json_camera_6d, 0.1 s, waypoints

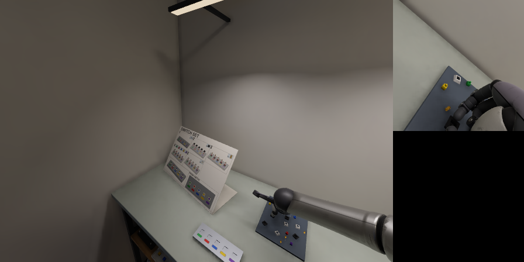R 323 340 594, -10 89 46, 72 -25 64, 5, tips 14 25 91, 15 48 92, 5 37 59, -8 34 52. Base. Camera 563, 0 -93 -36
{"arm": {"position": [0.323, 0.340, 0.594], "rotation": [-0.686, -0.390, 0.614, 0.721, -0.253, 0.645], "gripper": 0.005, "thumb": [0.014, 0.025, 0.091], "index": [0.015, 0.048, 0.092], "middle": [0.005, 0.037, 0.059], "ring": [-0.008, 0.034, 0.052]}, "base": [0.000, 0.000, 0.000]}

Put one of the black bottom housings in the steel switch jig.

{"arm": {"position": [0.275, 0.331, 0.580], "rotation": [-0.675, -0.393, 0.624, 0.731, -0.250, 0.634], "gripper": 0.002, "thumb": [0.014, 0.028, 0.090], "index": [0.015, 0.045, 0.091], "middle": [0.005, 0.036, 0.059], "ring": [-0.009, 0.034, 0.052]}, "base": [0.000, 0.000, 0.001]}
